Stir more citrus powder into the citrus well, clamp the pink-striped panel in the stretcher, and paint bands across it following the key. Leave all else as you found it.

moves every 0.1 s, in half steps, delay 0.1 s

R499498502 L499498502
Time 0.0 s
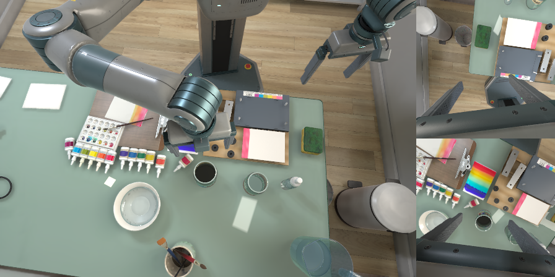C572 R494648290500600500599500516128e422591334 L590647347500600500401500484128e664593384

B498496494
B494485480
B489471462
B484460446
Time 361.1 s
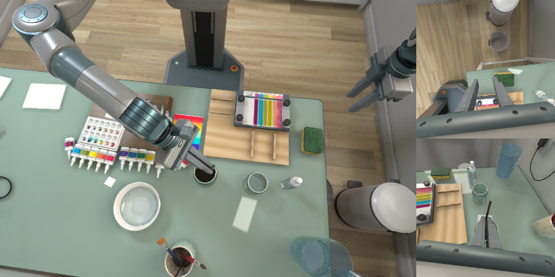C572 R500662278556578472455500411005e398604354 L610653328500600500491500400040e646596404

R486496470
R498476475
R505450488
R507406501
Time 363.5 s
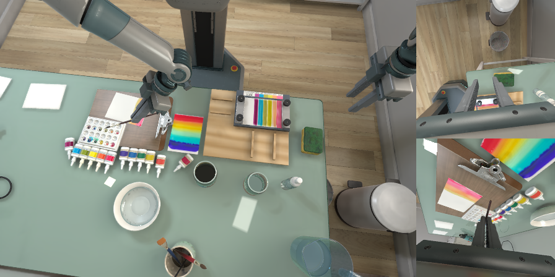C572 R433672323433569474531494405005e416570360 L610653328500600500491500400040e646596404

R455582523
R470570517
R483554512
R491540508
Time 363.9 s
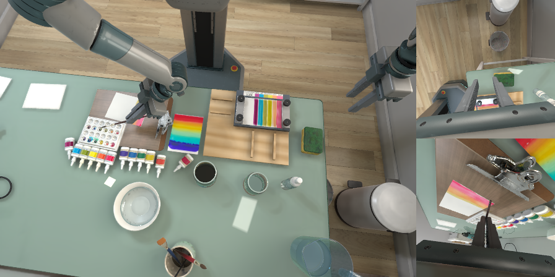C572 R425684327427564476531500405005e413582356 L610653328500600500491500400040e646596404

R495530503
hold
R499510502
hold
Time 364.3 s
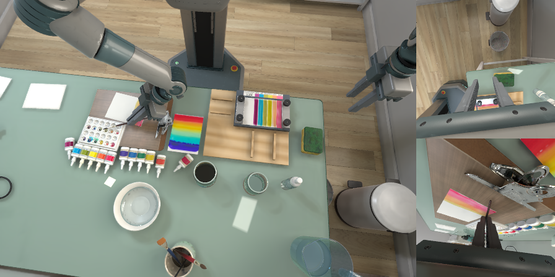C572 R423690328427564476531500405005e413586354 L610653328500600500491500400040e646596404

hold
hold
hold
hold
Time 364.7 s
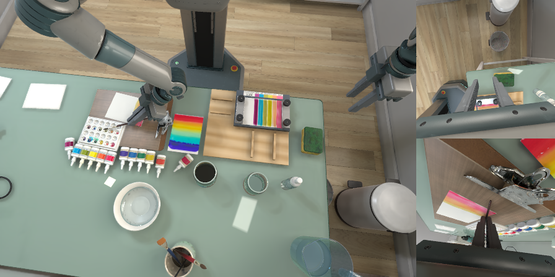C572 R424691328428565476532500405005e413587354 L610653328500600500491500400040e646596404

R499498502499500502511
hold
hold
R499496502
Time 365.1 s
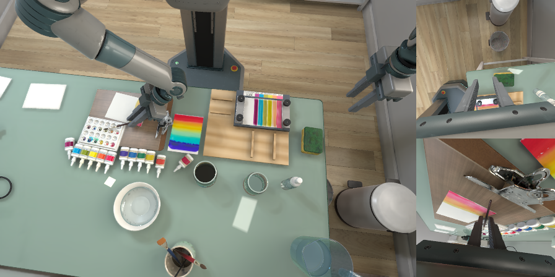C572 R424691328427564476532500405016e413587354 L610653328500600500491500400040e646596404

R497476503
R500450503
R511412506
R521380509
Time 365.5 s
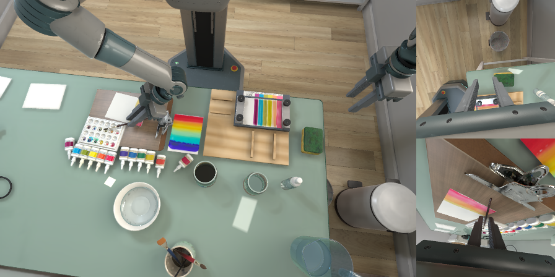C572 R424688328427564476532500405016e413585355 L610653328500600500491500400040e646596404

R530356511e505398538
R534352515500500500540e507396542
R531372515500500500540e509412539
R524400512500500500540e509436530
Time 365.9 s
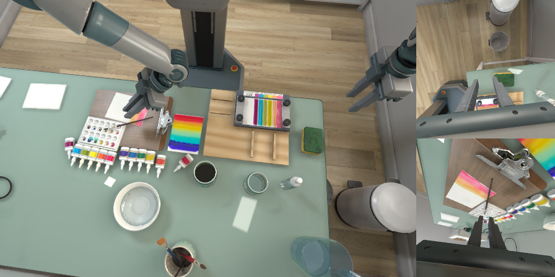C572 R427669329427564475532500405016e413571360 L610653328500600500491500400040e646596404

R514438509500500500514
hold
hold
hold
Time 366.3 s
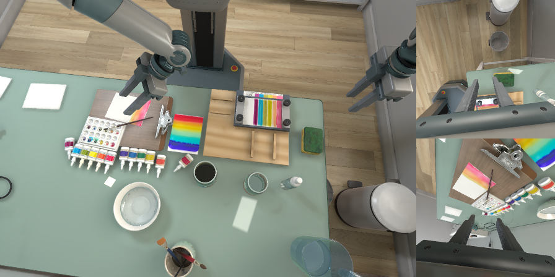C572 R431657330428564475532500405060e413563364 L610653328500600500491500400040e646596404

hold
hold
hold
hold
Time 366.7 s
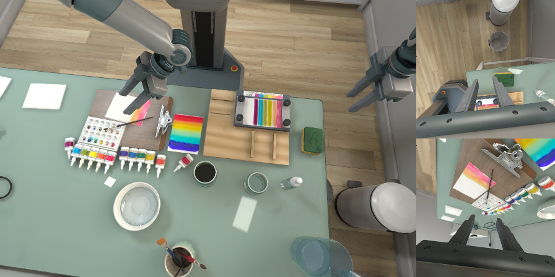C572 R431657331427564475532500405060e413562364 L610653328500600500491500400040e646596404

hold
hold
hold
hold
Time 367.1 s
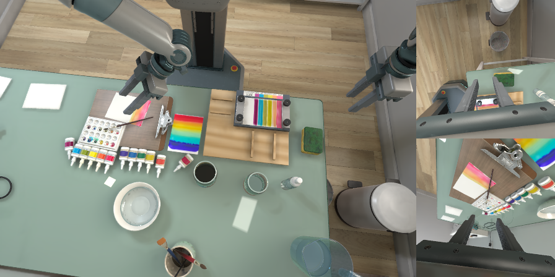C572 R431657331427564475532500405060e413562364 L610653328500600500491500400040e646596404

hold
hold
hold
hold
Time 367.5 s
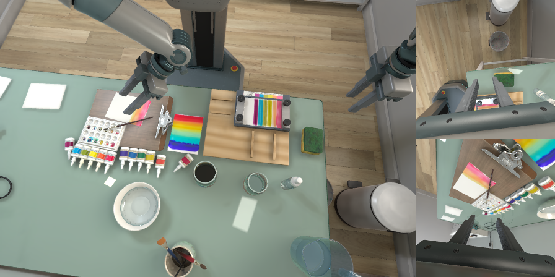C572 R431657331427564475532500405060e413563364 L610653328500600500491500400040e646596404

hold
hold
hold
hold
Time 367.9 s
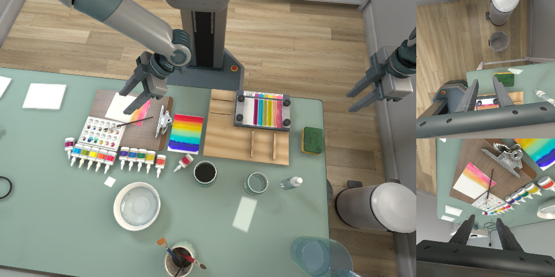C572 R431657331427564475532500405060e413563364 L610653328500600500491500400040e646596404

done
